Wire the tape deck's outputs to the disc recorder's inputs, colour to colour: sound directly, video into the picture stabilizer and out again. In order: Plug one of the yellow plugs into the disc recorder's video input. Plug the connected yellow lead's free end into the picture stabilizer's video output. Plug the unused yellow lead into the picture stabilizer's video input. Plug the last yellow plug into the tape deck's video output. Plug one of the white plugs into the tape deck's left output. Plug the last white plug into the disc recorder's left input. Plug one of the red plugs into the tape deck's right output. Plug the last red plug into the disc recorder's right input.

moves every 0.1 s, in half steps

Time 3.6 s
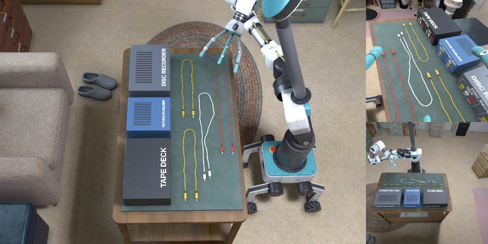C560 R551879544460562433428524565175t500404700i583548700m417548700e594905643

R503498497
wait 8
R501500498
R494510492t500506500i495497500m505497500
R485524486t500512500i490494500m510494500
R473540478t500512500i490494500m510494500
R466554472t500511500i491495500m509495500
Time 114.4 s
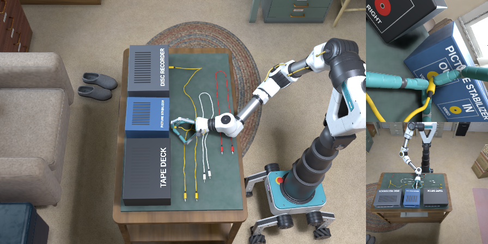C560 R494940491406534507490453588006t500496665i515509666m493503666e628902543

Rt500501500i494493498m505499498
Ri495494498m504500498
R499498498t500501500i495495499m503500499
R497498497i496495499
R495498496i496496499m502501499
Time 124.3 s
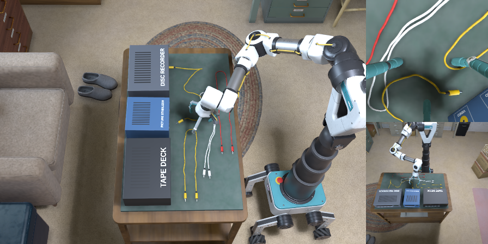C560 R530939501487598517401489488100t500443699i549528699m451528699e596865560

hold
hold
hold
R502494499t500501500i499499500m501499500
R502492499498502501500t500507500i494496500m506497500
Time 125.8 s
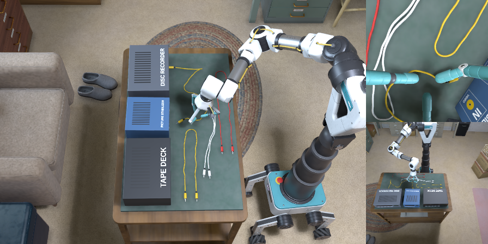C560 R527935503483598504402482513029t500479668i518510668m482510668e601864567

R488494507481528509500t500503498i496498498m504498498e526500528
R488496507479528509500t500502500i498499500m503499500
R487496509479528509500t500502499i498499499m502499499
R487498511479528509500t500504499i496497498m504497498
R485498510481528509500t500501500i499499500m501499500
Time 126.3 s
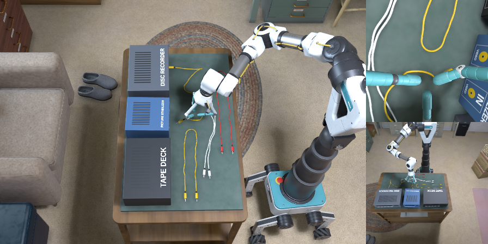C560 R523934505477597494408480535019t500484666i514508666m486508666e606865572

R485500510483526510500t500502499i497498499m503498499
R485500510483524510500t500499502i502501502m498501502
R485500508483522508500t500499501m498501501
R485500508486520506500i502501501
R485502508488518507500
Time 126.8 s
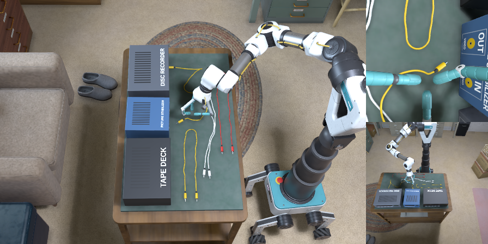C560 R519935507470594487417480551022t500483667i515509667m485508667e611866575

R486504506488516505500
R488504507491512504500
R488502505493508502500
R491504504495506503500
R493504502
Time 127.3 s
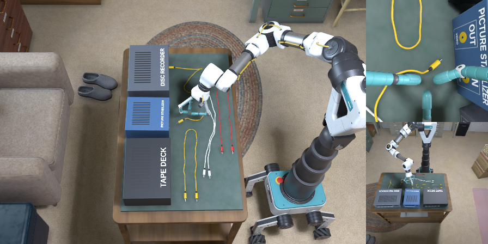C560 R516936508466593484421482559022t500483667i515509667m485509667e613867576

R495506503
R496504501
R496504499
hold
hold
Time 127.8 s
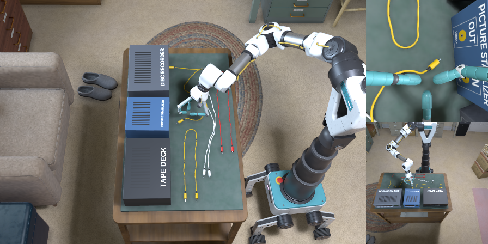C560 R515937508466593484421481559022t500483667i515509667m485509667e613868575

hold
R492508492
R479522484
R466538474
R460548471
R468550475
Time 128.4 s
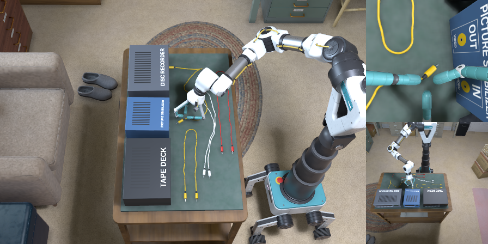C560 R510943505466593484421482559022t500483667i515509667m485509667e610871570

R479546484
R492540492
R499534498
R501526496t500503499i497498499m503498499
R501518498t500504498i495497498m505497497
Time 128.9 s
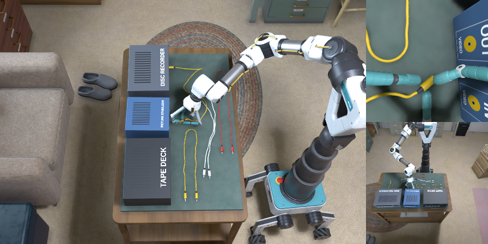C560 R507950503466592484421481559021t500484667i515508666m485508667e608874565

R501514498
R499512498t500503498i495498500m504498498
Rt500503499i496498502m504498499
Rt500504499i496498502m504498499
Rt500504499i497498503m505497499
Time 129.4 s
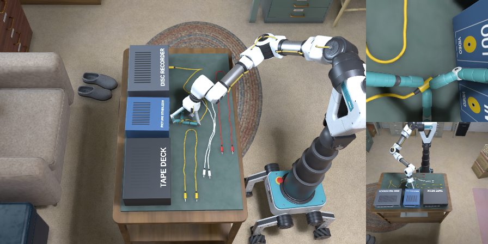C560 R506951503465592484421481559010t500488665i509505661m490506665e608875565

Rt500505498i497498503m506496498
Rt500505498
Rt500505498m506495497
Rt500505498i499499505
Rt500506498m507494496
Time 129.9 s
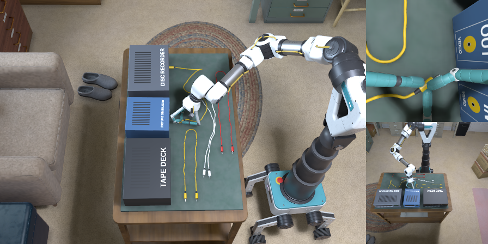C560 R506951503465592484422481559007t500489665i506504660m491506666e608875565

hold
hold
R505496497t500504498i502501506m505494496
R505480497i503501507e495486509
R503460497i503502507
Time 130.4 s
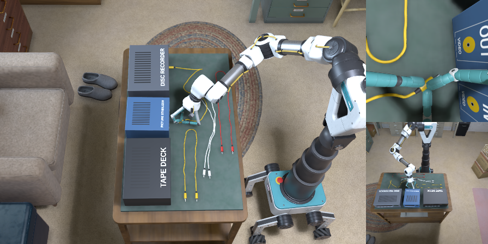C560 R507950503466593484421481559007t500489666i506503663m490506667e608874565

R503442497m505494495
R502432494501504502500t500501499i503502502m503496497
R501430490501508504500t500501500m502497498
R498430479498518506500t500500501
R494426469497528510500t500501500i500500499m504497497
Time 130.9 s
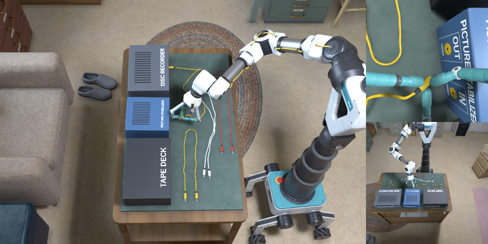C560 R506938502464592486424480562011t500488666i510506667m489506667e606871567

R488418453496540514500i499499499
R484414444497548518500i500500499m502498498
R476418442497550518500i500500501e468518444
R467434445497546518500i500500501m502497498e463516438
R454464463497534512500t500501500e466508443
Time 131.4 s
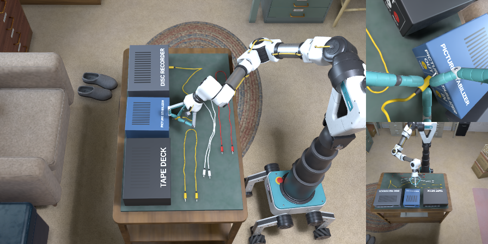C560 R500921492450587498451475584010t500488667i510506667m490506666e601874558

R446496477e470506450
R453516491499508504500i500500499m501498499e480502468
R466526495
R482526499
R492522498t500502499
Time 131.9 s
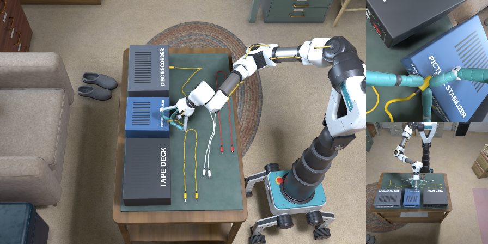C560 R492925491449586500457474587011t500487667i509505666m490506666e597875551

R500516500t500503499i499499500m502497499
Rt500502499i499500501
R502506499
Rt500502499i499499501m503497498
Rt500503499i498499501m503496498
Ri498498501m504496498
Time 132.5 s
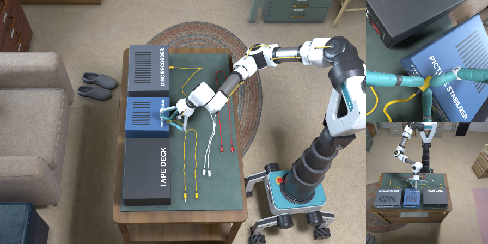C560 R492926491448585500457474587010t500488667i510506665m490506666e597876550

R503508497500500506500t500502499i499499500m502498498
R504512495500500523500t500499500i499500500m501500500
R504516495501500535500i501501500m499500500
R506516493501500542500t500498501i502501501m498501501
R506516493500500537500t500498500
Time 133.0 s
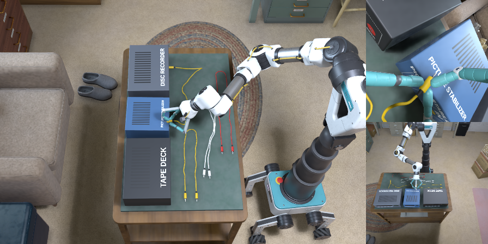C560 R491926490435576500462468587013t500487667i511507663m490508666e603880552

R506512493500500529500t500498500i501500502m498500500
R505510495501500521500t500501501i503501504m499499501
R505506497500500516500t500504499i498498502m504497498
R504506499501500511500t500504498i497498501m505497498e514504510
R502504501i495497499
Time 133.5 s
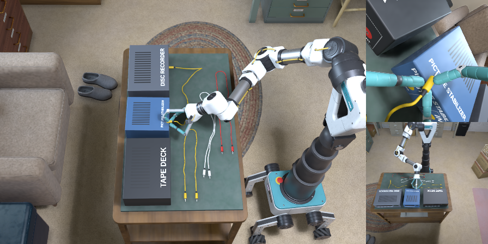C560 R490926490424565500468462587014t500489666i515509666m490506667e609884554

hold
hold
R504498499499500504500t500501500i494497499m504498498
R506484500500500508500t500502499i493497498m504497497
R516476500501500513500i493496498m505497497
